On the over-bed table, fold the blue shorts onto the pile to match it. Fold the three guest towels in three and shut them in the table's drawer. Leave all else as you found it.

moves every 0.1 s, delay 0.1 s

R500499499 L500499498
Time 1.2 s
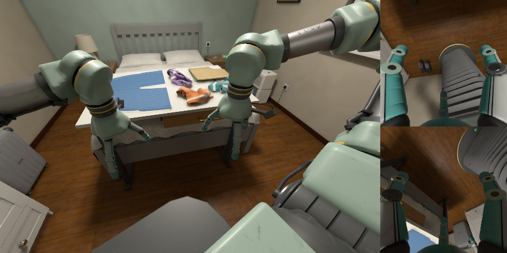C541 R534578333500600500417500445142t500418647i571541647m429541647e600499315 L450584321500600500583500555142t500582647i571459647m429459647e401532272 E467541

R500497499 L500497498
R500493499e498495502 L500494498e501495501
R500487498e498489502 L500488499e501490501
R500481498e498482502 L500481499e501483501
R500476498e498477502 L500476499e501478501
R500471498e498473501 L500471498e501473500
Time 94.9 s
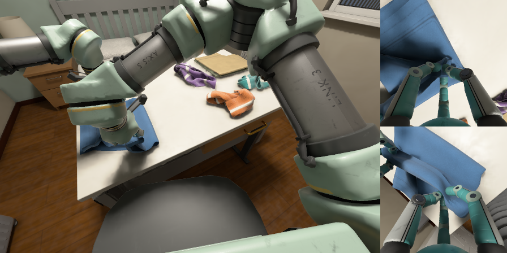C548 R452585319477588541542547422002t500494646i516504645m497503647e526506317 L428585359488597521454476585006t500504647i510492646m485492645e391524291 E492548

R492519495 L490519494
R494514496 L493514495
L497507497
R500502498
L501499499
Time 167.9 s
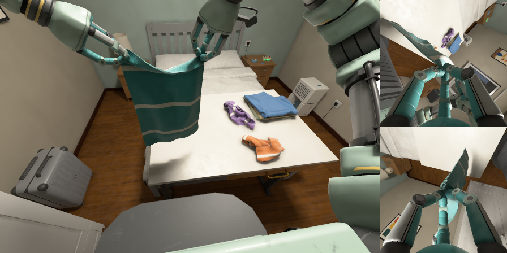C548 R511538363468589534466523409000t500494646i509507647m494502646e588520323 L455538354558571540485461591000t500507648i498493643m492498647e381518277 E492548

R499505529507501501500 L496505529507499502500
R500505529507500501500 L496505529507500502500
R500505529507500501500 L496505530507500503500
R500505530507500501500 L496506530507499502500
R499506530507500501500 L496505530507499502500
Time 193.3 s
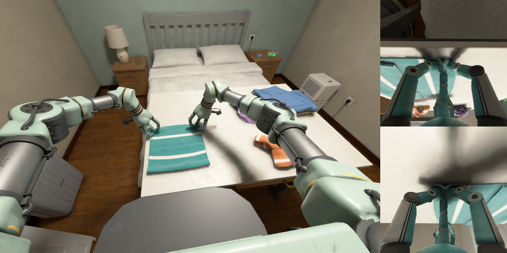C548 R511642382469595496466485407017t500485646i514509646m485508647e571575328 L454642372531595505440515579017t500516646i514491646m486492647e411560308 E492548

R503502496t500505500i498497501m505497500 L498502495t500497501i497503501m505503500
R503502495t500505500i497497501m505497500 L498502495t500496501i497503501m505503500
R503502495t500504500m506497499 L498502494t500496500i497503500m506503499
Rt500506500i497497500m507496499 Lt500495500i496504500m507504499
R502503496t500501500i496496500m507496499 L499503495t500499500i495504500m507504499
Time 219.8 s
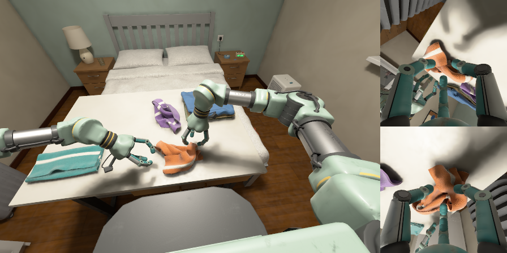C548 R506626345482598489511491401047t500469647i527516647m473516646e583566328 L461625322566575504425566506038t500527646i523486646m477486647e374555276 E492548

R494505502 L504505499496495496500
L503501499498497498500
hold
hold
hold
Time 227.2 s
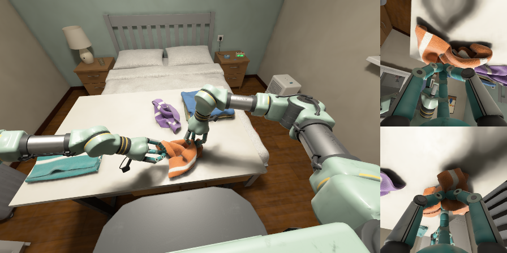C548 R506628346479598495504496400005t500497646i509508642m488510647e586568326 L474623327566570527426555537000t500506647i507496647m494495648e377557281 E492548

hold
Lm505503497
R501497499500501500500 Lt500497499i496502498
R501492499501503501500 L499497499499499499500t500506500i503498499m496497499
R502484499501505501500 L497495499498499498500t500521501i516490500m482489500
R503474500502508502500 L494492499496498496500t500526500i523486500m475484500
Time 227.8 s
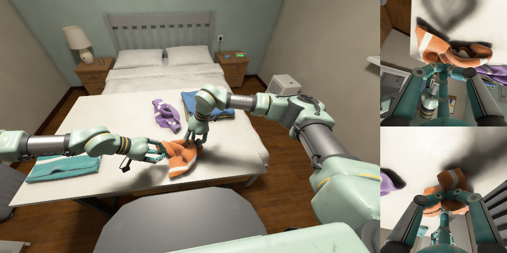C548 R506627346479598495503496400005t500497646i509508642m488510647e586568326 L474623327566570526426556537000t500508646i508496647m494496647e377557280 E492548

R504466500502511503500 L493490498494498495500t500524500m478487500
R505462501503512503500 L492489499493497494500t500513499
R506461500503512503500 L493488499493497494500t500505500m494498500
R506461501503512503500 L494489500493497494500i502499500m498500500
R506462501502513503500 L495489500493497494500e497500495
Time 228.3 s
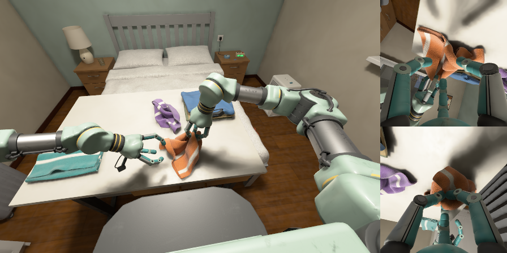C548 R508614347475597502488499401005t500497646i509508642m488510646e590562326 L471619327570567523429564529056t500537646i530482647m469481647e375554277 E492548

R506462502502513503500 L496490501493497494500t500499500
R507462502502512503500 L497490502493497494500m500501500
R507462502503510503500 L498491502493497494500t500499500
R507462501502508502500 L499491501493497494500
R507462501502505501500 L499491502493497495500
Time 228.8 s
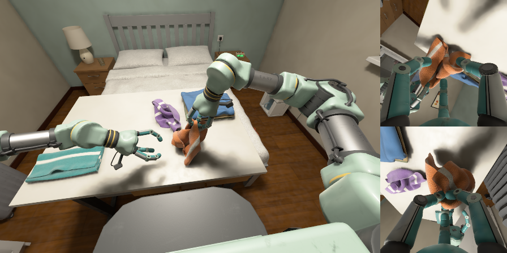C548 R510598348472595511470502405005t500496646i509508642m489511646e594555325 L469616327575563519434573519056t500536647i531482647m468482647e373555274 E492548

R507462501502503501500 L500491502493497495500
R508462501503501501500 L501492503494498495500
R509462501 L502492503494498494500
R510462501502500500500 L504493504494498494500
R510462501502500500500 L505493504494497495500
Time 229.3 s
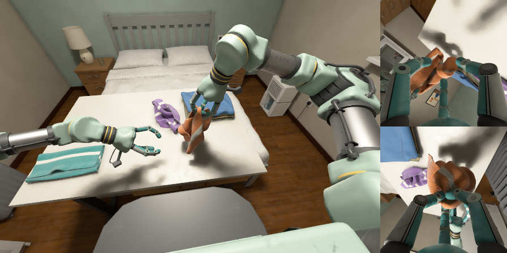C548 R513582349471594516465505406005t500496646i509507642m489511646e596545324 L469612329580558516440579509056t500536647i531482647m468482647e372557273 E492548

R510462502503500500500 L505493505494497495500
R511463501503500500500 L506493505494497495500
R511463501503500500500 L507494505494497495500
R511464500 L508494505494497495500
R510469500502500501500 L507495505495498496500
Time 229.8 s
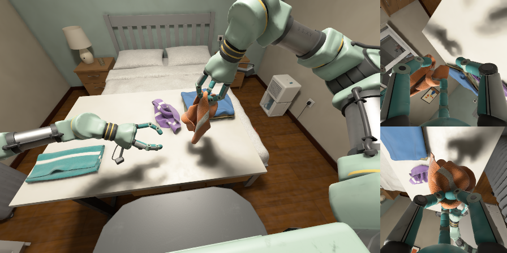C548 R518566350471594519465508407005t500496646i509507642m489511646e599535322 L471610332583553515446584498056t500536647i531482647m468482647e374560275 E492548

R508477500 L505496504496499497500
R505487500
hold
hold
hold
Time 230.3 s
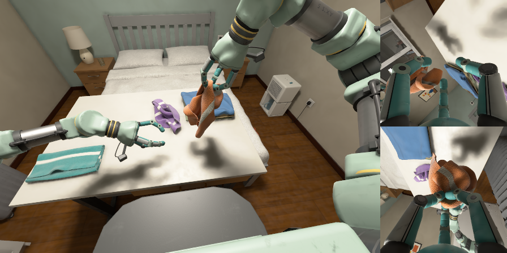C548 R521557351470593521465510407005t500496646i509507642m489511646e600530320 L473608333585550513450586493056t500536647i531482647m468482647e375561276 E492548

hold
hold
hold
hold
hold
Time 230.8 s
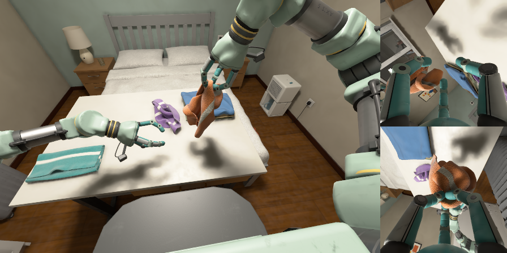C548 R521557351470593521465510407005t500496646i509507642m489511646e600530320 L473608333585550513450586493056t500536647i531482647m468482647e375561276 E492548

hold
hold
hold
hold
hold
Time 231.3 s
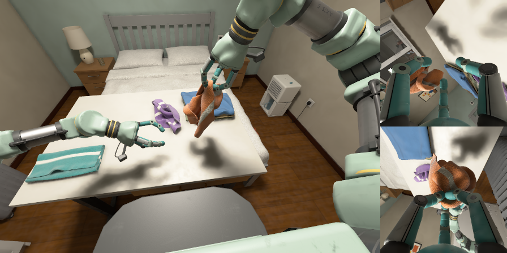C548 R521557351470593521465510407005t500496646i509507642m489511646e600530320 L473608333585550513450586493056t500536647i531482647m468482647e375561276 E492548

hold
hold
hold
hold
hold
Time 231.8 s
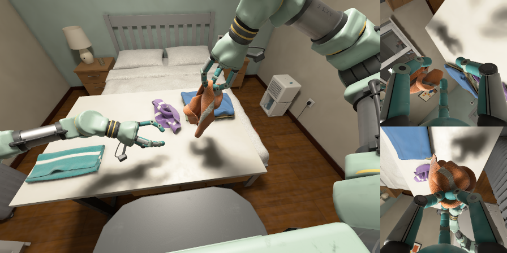C548 R521557351470593521465510407005t500496646i509507642m489511646e600530320 L473608333585550513450586493056t500536647i531482647m468482647e375561276 E492548

hold
hold
hold
hold
hold
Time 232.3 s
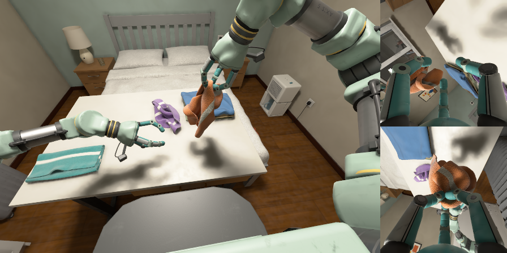C548 R521557351470593521465510407005t500496646i509507642m489511646e600530320 L473608333585550513450586493056t500536647i531482647m468482647e375561276 E492548

hold
hold
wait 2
Rm527480478
Rm494499498
Rm491501499
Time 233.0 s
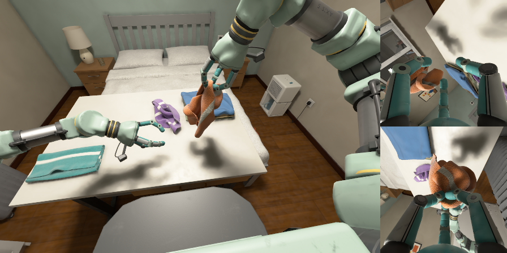C548 R521557351470593521465510407005t500496646i509507642m489511646e600530320 L473608333585550513450586493056t500536647i531482647m468482647e375561276 E492548

Rm490501499
Rm488503500
Rm488505501
Rm488506501
Rm490505500
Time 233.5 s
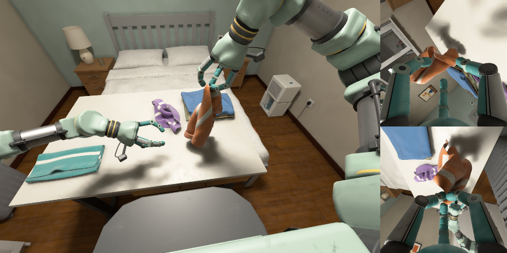C548 R521557351470593521465510407013t500499645i508510641m474515646e600530320 L473608333585550513450586493056t500536647i531482647m468482647e375561276 E492548

hold
hold
hold
hold
hold
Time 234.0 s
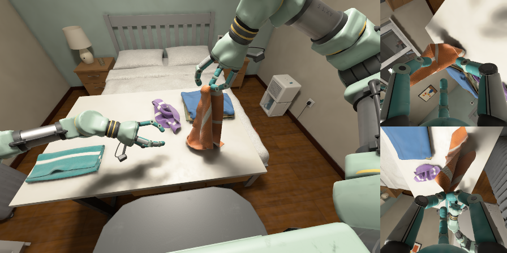C548 R521557351470593521465510407020t500499645i507510641m464520646e600530320 L473608333585550513450586493056t500536647i531482647m468482647e375561276 E492548

hold
hold
hold
hold
hold
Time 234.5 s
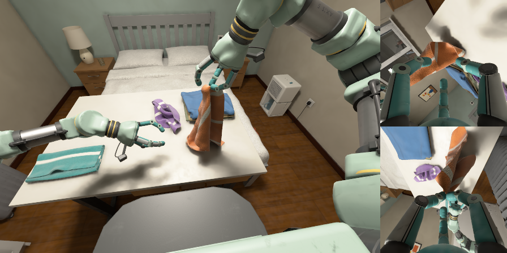C548 R521557351470593521465510407020t500499645i507510641m464520646e600530320 L473608333585550513450586493056t500536647i531482647m468482647e375561276 E492548

hold
hold
hold
hold
hold
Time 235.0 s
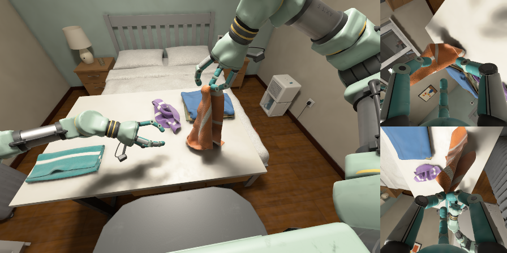C548 R521557351470593521465510407020t500499645i507510641m464520646e600530320 L473608333585550513450586493056t500536647i531482647m468482647e375561276 E492548

hold
hold
hold
hold
hold
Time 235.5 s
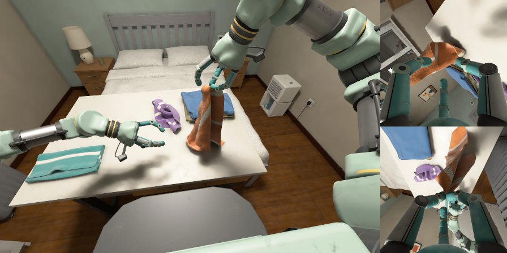C548 R521557351470593521465510407020t500499645i507510641m464520646e600530320 L473608333585550513450586493056t500536647i531482647m468482647e375561276 E492548

hold
hold
hold
hold
hold
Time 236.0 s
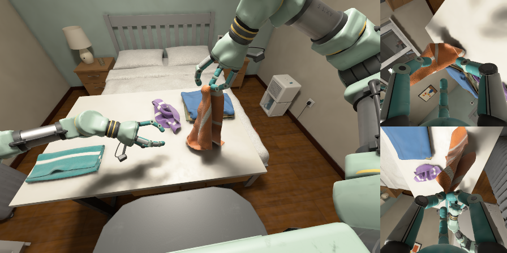C548 R521557351470593521465510407020t500499645i507510641m464520646e600530320 L473608333585550513450586493056t500536647i531482647m468482647e375561276 E492548

hold
hold
hold
hold
hold
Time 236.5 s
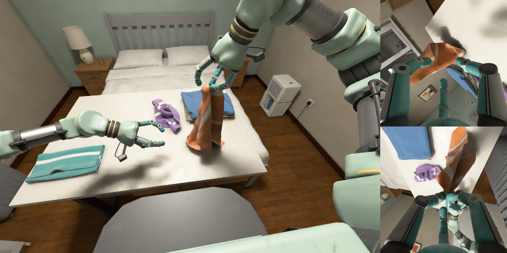C548 R521557351470593521465510407020t500499645i507510641m464520646e600530320 L473608333585550513450586493056t500536647i531482647m468482647e375561276 E492548

hold
hold
hold
hold
hold
hold
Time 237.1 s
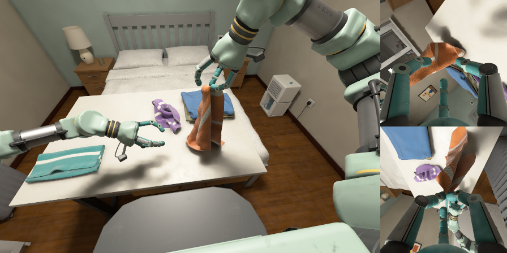C548 R521557351470593521465510407020t500499645i507510641m464520646e600530320 L473608333585550513450586493056t500536647i531482647m468482647e375561276 E492548

hold
hold
hold
hold
hold
L501498501503502499500
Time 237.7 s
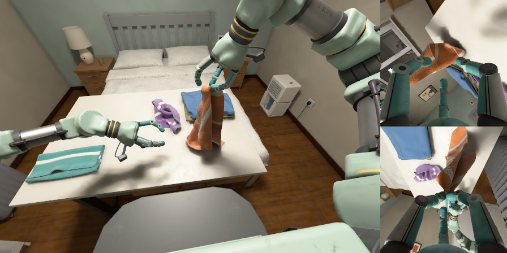C548 R521557351470593521465510407020t500499645i507510641m464520646e600530320 L473608333585550513450586493056t500536647i531482647m468482647e375561276 E492548

L501497504506504499500
L501495509510508499500
L501494513513511499500
L501494514515513499500
L502494514515513499500
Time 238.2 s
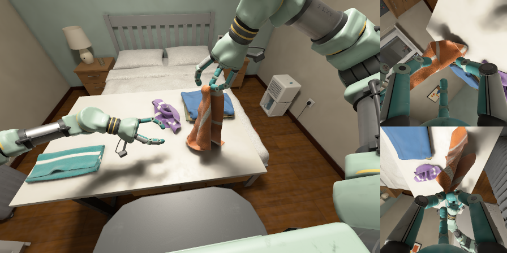C548 R521557351470593521465510407020t500499645i507510641m464520646e600530320 L473607337587548511451587508056t500536647i531482647m468482647e376563278 E492548

L502494514516513499500
R500498498 L503495513516513499500
L503495513516514499500
L504496512515514499500
L505495512515513499500
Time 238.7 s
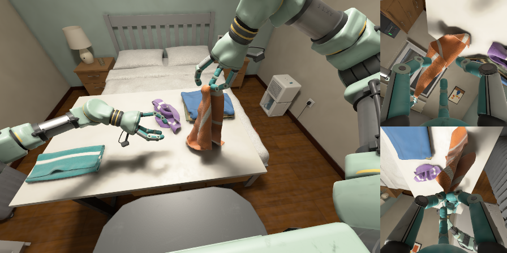C548 R520557351470593521465510407020t500499645i507510641m464520646e600530320 L474605343589545503457582538056t500536647i531482647m468482647e381567283 E492548

L506496511515513499500
L506496510516513499500
L507496510516513499500
L507496510516513499500
L508496510515513499500
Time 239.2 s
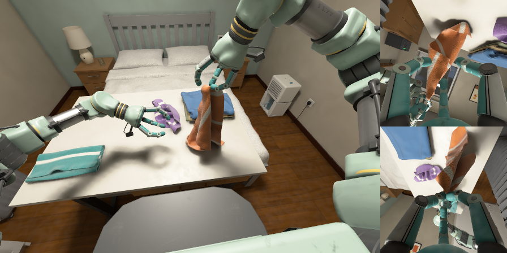C548 R520557351470593521465510407020t500499645i507510641m464520646e600530320 L476604348590544495469571564056t500536647i531482647m468482647e387569289 E492548

L508497509515513499500
L509497508515514499500
L510498507515514498500
L510498506516513499500
L511499506516513499500
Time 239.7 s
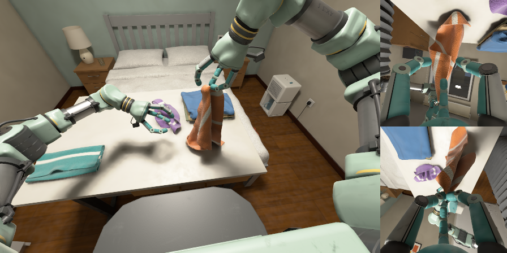C548 R520557351470593521465510407020t500499645i507510641m464520646e600530320 L480603352589544487486554583056t500536647i531482647m468482647e395569296 E492548

L511498505516513499500
L512498505515513499500
L512498504515513499500
L513499504515513499500
L513500504516513499500
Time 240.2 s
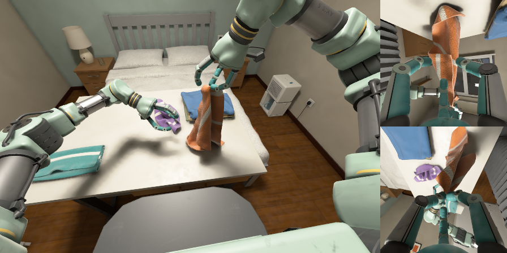C548 R520557351470593521465510407020t500499645i507510641m464520646e600530320 L485603355586547480504533594056t500536647i531482647m468482647e403568302 E492548

L514500503516513499500
L515500503516513499500
L517500502515514499500
L517500502515513499500
L517500501515513499500
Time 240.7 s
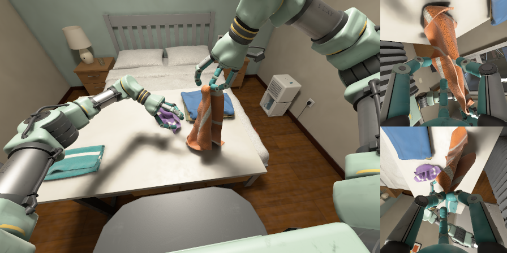C548 R520557351470593521465510407020t500499645i507510641m464520646e600530320 L491604357582551474525510596056t500536647i531482647m468482647e413567307 E492548

L517501501516513499500
L518501500516513499500
L518501500515513499500
L516501499513511499500
L513501499510509499500
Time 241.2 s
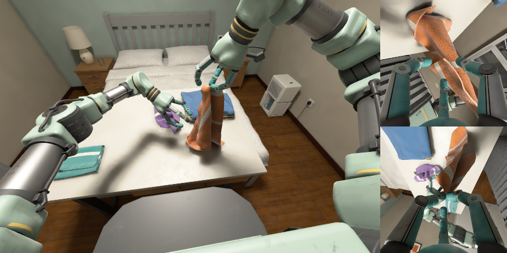C548 R520557351470593521465510407020t500499645i507510641m464520646e600530320 L499605358577556470543488589056t500536647i531482647m468482647e422565311 E492548

hold
L503499498
hold
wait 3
L498499497
hold
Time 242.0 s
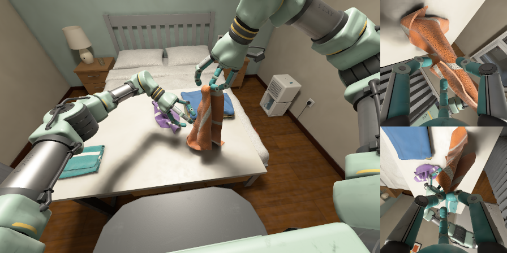C548 R520557351470593521465510407020t500499645i507510641m464520646e600530320 L501606358576557469548482586056t500536647i531482647m468482647e426564312 E492548

hold
hold
hold
L500499496t500496500i496502500m504502500
L502499494t500496499i495503499m506503499
L505500491t500486496i483510494m517510494
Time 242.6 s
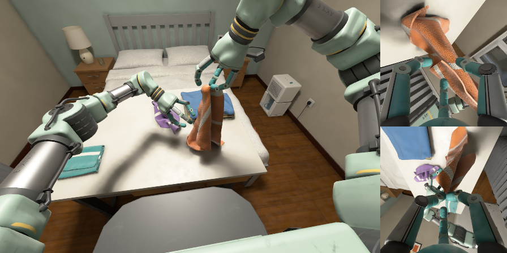C548 R520557351470593521465510407020t500499645i507510641m464520646e600530320 L501606357576557469548482586052t500534647i529483647m470483647e425565312 E492548

L508500490501500500500t500497499i496502499m504502499
L509501488t500489497i487508495m514508495
L509501488t500505502i507496503m493496503
L509501488
L509501489
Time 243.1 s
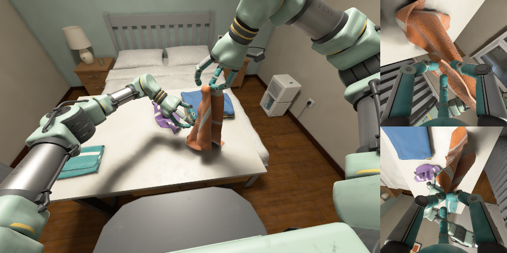C548 R520557351470593521465510407020t500499645i507510641m464520646e600530320 L505607354576558470548481585032t500526645i520488644m480488645e423566311 E492548

L507501490500501501500
L505501492
L503499495
hold
hold
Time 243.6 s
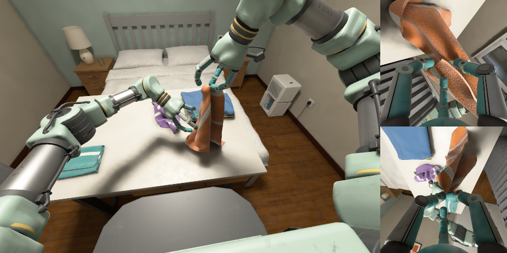C548 R520557351470593521465510407020t500499645i507510641m464520646e600530320 L508608351575559469549481585045t500531646i526485646m473485647e423567311 E492548

hold
hold
hold
Lt500497500i497502500m503502500
Lt500496500i496502500m504503500
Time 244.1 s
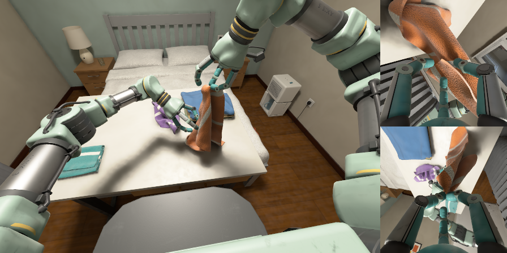C548 R520557351470593521465510407020t500499645i507510641m464520646e600530320 L508608351575558469549481585045t500531646i526485646m473485647e423567311 E492548

L500499498t500496500i496502500m505503500
Lt500496500i496502500m505502500
Lt500496500i496503500m505502500
L499499498t500496500i496503500m505502500
Lt500496500i496503500m504503500
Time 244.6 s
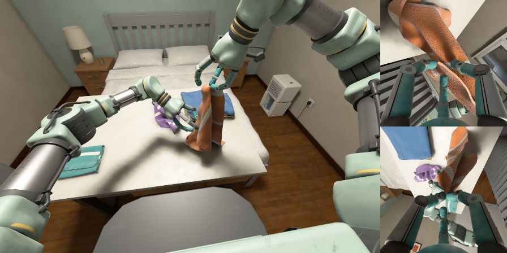C548 R520557351470593521465510407020t500499645i507510641m464520646e600530320 L508608351575558469549481585031t500524646i520488647m480488647e423567311 E492548

Lt500496500i496502500m504503500
Lt500496500i496502500m505503500
Lt500496500i496502500m505503500
Lt500496500i496502500m505503500
Lt500496500i496502500m505503500
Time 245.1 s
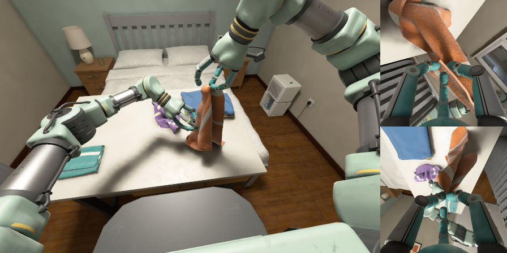C548 R520557351470593521465510407020t500499645i507510641m464520646e600530320 L508608351575558469549481585018t500518646i515491647m486492647e423567311 E492548

Lt500496501i495503500m505503500
Lt500496501i495503500m505503500
Lt500495500i495503500m506503499
Lt500493500i495503500m507504499
Lt500493499i495503499m507504498
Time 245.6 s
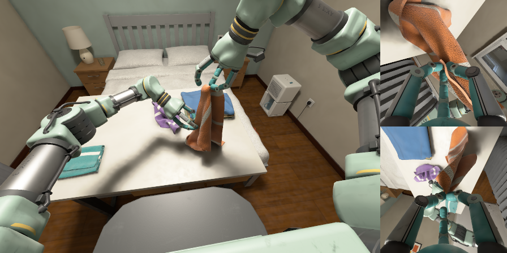C548 R520557351470593521465510407020t500499645i507510641m464520646e600530320 L508608351575558469549481585007t500514648i509495647m491494648e423567311 E492548

Lt500492499i494504499m503503498
Lt500497498i494504499
Li493504499
Lt500491496i492505496m509507495
Lt500479490i480512485m523514485
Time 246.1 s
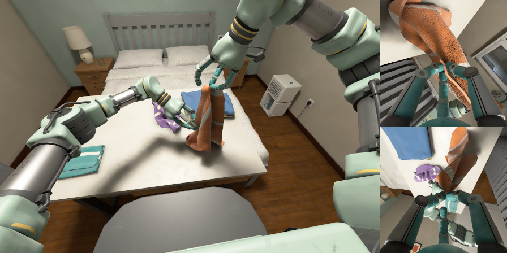C548 R520557351470593521465510407020t500499645i507510641m464520646e600530320 L508608351575558469549481585004t500513648i506496649m491494649e423567311 E492548

Lt500469482i470518472m533520472
Lt500467477i466521465m536523465
Lt500468478m534524466
Lm531524468
hold
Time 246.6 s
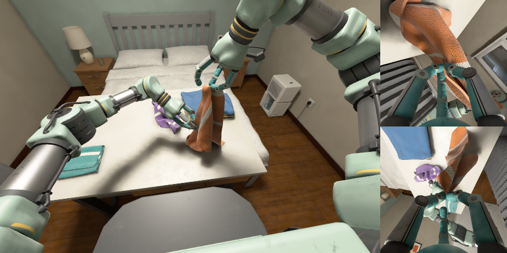C548 R520557351470593521465510407020t500499645i507510641m464520646e600530320 L508608351575558469549482585000t500510648i505496648m497492647e423567311 E492548

hold
L500499498500499499500m531524468
hold
L500499498
L500498499500500500500
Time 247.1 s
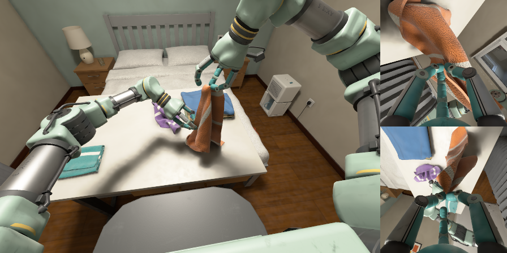C548 R520557351470593521465510407020t500499645i507510641m464520646e600530320 L508608351576558470549481585000t500510648i505497648m497492647e423567311 E492548

hold
hold
hold
L500499498
hold
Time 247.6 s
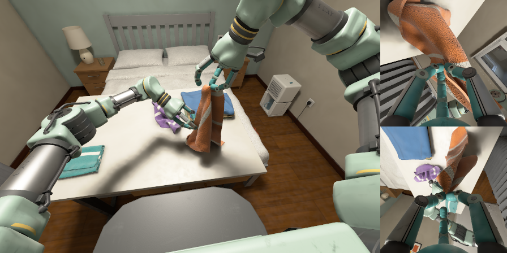C548 R520557351470593521465510407020t500499645i507510641m464520646e600530320 L508608351576558470549481585000t500510648i505497648m497492647e423567311 E492548

hold
hold
L500498498
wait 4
L496497497500498501500
L491495496500497502500
L485492495501495504500
